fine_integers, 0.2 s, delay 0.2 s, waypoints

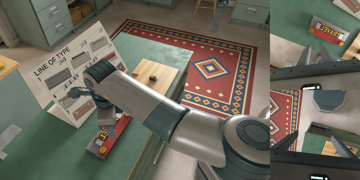R 425 -174 1095, 0 0 -100, 0 100 0, 128. L 667 492 1004, 0 0 -100, 43 -90 0, 33. Camera 450 789 1604, 27 -62 -74, -93 -37 -3
42486,-17371,109499,-11,-31399,30,12800,66734,49243,100437,-30651,-6884,-48,3320

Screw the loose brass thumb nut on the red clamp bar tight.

done
